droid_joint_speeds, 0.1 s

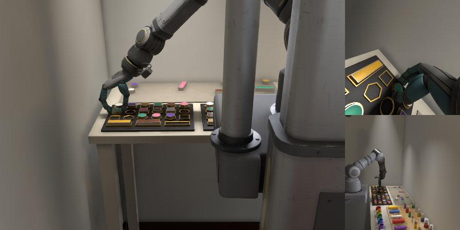R joints -27 55 34 92 9 14 -61, 301 461 26, 0 1 -100, -10 100 1, 27, tips 12 19 104, 18 59 105, 3 59 105. Torso joints 501. Base. Camera -618 224 430, 91 7 -42, 7 -100 -2

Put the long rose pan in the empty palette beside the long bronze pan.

[0.14, -0.17, 0.06, 0.06, 0.01, 0.15, -0.01, 0.66, 0.000, 0.000, 0.000, 0.000, 0.000, 0.000, 0.000, 0.000, 0.000, 0.000, 0.000, 0.000, 0.00]
